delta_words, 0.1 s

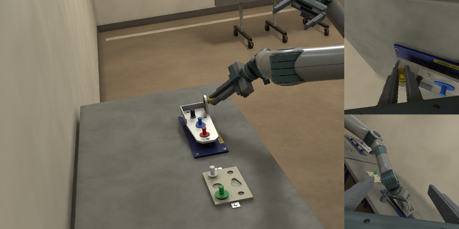R 394 480 1732, -67 7 -74, -70 -38 60, 128. L 71 731 1619, -74 62 27, 14 53 -83, 14. Base. Camera 817, -5 43 90, 99 12 0

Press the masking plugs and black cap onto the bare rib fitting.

R right 0 L left 16 near 2 tipaway 0 close 14 B500500500
